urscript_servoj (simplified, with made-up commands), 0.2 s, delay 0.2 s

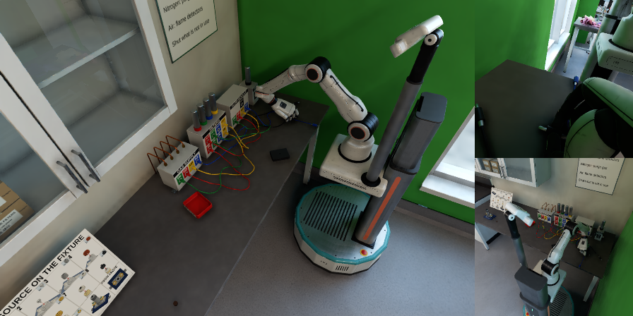R joints 9 45 87 -55 103 159, 523 -209 836, -2 -40 -92, -100 3 1, 0, tips 24 53 152, 26 81 155, 9 64 89, -15 61 80, -31 59 72. Torso joints 507. Base. Camera -7 1182 2049, 39 -55 -73, -86 -51 -7
servoj([0.1517, 0.7931, 1.5256, -0.9626, 1.7955, 2.7667])
rq_move(255)
set_thumb([0.024, 0.053, 0.152])
set_index([0.026, 0.081, 0.155])
set_middle([0.009, 0.064, 0.089])
set_ring([-0.015, 0.061, 0.080])
set_little([-0.031, 0.059, 0.072])
set_torso([0.507])
set_base([0.000, 0.000, 0.0000])

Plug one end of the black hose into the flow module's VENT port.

servoj([0.1496, 0.8017, 1.5152, -0.9654, 1.7967, 2.7674])
set_thumb([0.029, 0.084, 0.134])
set_index([0.032, 0.051, 0.135])
set_middle([0.009, 0.064, 0.090])
set_ring([-0.015, 0.061, 0.079])
set_base([0.000, 0.000, -0.0001])
